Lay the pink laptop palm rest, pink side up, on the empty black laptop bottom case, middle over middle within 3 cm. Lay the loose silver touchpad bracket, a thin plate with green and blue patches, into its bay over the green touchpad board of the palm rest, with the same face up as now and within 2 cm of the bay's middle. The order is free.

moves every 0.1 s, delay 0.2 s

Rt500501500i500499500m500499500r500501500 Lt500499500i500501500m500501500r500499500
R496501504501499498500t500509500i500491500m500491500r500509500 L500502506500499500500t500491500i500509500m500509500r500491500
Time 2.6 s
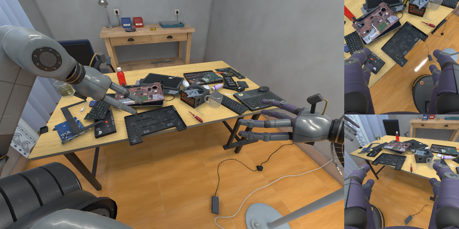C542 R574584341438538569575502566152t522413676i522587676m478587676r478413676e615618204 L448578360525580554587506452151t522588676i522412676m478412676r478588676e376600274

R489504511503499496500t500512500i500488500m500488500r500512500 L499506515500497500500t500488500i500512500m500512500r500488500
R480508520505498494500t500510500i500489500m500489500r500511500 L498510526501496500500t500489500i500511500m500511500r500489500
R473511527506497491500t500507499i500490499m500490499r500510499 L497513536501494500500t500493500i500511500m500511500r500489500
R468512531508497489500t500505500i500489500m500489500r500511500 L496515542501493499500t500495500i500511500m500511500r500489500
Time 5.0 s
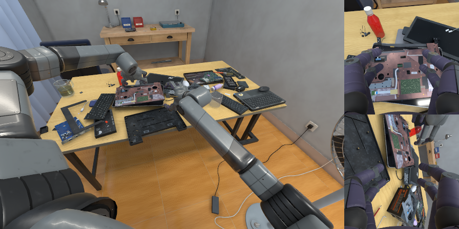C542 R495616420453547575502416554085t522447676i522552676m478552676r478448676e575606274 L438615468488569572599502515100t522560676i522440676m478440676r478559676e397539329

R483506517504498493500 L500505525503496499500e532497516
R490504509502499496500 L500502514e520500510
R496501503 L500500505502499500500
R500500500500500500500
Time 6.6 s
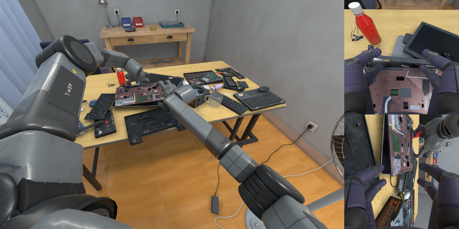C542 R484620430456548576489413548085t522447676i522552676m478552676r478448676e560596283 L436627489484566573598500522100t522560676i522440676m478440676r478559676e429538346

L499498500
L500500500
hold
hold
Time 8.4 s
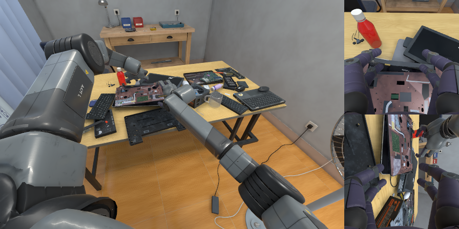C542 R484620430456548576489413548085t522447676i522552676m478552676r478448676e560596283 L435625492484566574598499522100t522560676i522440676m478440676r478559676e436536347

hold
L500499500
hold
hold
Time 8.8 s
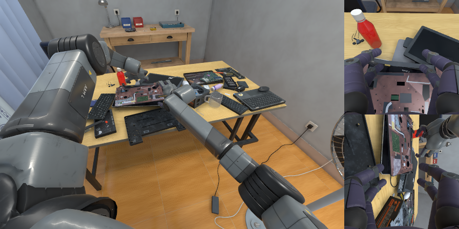C542 R484620430456548576489413548085t522447676i522552676m478552676r478448676e560596283 L435625492484565574598499522100t522560676i522440676m478440676r478559676e438535347

R500499500e502500501 Le500501500
Re503503502 Le500502499
Re503507502 Le499504498
R501499500e502509502 L501498500e498505498
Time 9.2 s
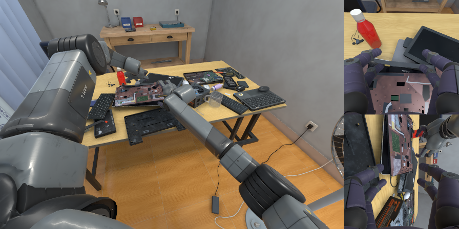C542 R484619430456548576489413548085t522447676i522552676m478552676r478448676e560595283 L435624492484565574598499522100t522560676i522440676m478440676r478559676e438535347

Re502510502 Le498506497
Re502511503 Le498507497
Re503512503 Le498509496
Re502513503 Le498510496
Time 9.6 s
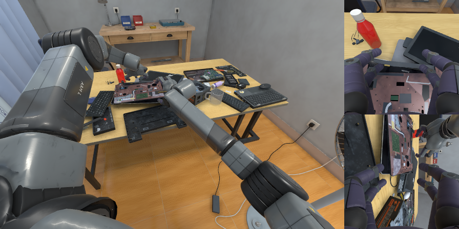C542 R484613430456548576489413548085t522447676i522552676m478552676r478448676e561593284 L435618492484565574598499522100t522560676i522440676m478440676r478559676e437531346

Re502513503 Le498510496
Re502512503 Le498510496
Re501512503 Le498510496
Re501511503 L500499500500499500500e498510497
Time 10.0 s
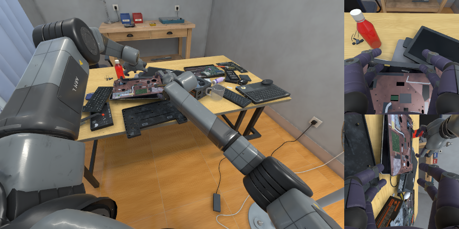C542 R484603430456548576489413548085t522447676i522552676m478552676r478448676e562589285 L435609492484565574598499522100t522560676i522440676m478440676r478559676e436526344

R500500500e501509502 L500500500e499509497
Re501508502 Le499508497
Re501507502 Le499506498
hold
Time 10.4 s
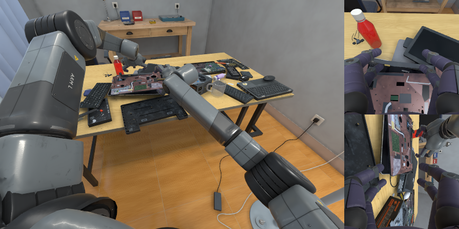C542 R484596430455548576489413548085t522447676i522552676m478552676r478448676e563587287 L435602492483565574597499523100t522560676i522440676m478440676r478559676e436523343

hold
hold
hold
hold
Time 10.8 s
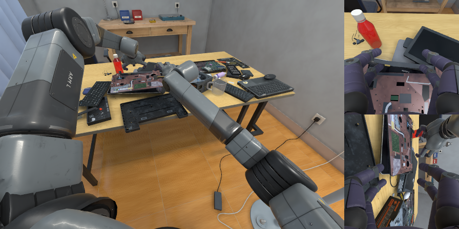C542 R484594430455548576489413548085t522447676i522552676m478552676r478448676e563586287 L435599492483565574597499523100t522560676i522440676m478440676r478559676e435522342

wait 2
L500508501502500501500e499506501
L500515503504501501500e499510503
L499519503e498511503
L500517501501500500500e497510503
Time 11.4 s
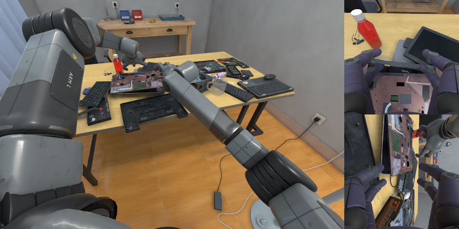C542 R484594431456548576489413548085t522447676i522552676m478552676r478448676e563586287 L435600492483564575597499523100t522560676i522440676m478440676r478559676e435523343

L500511498e498505502
L501506496
L501504495
L501504495e498498498
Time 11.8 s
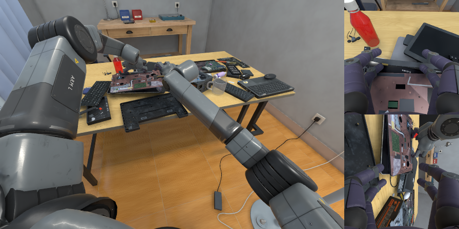C542 R484593430456548576489413548085t522447676i522552676m478552676r478448676e563586287 L434607493483562576597499522100t522560676i522440676m478440676r478560676e434527344

L504502494500503501500e492497497
L507502491500506501500
L509501489500508501500
L511502487499509501500
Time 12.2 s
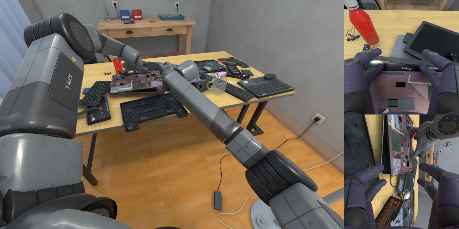C542 R484593430456548576489413549085t522447676i522552676m478552676r478448676e563586287 L435608491484562577598499521100t522560676i522440676m478440676r478560676e433525343

L512502486499510501500
L511503484499510501500
L512503483499510501500
L512503484499510501500
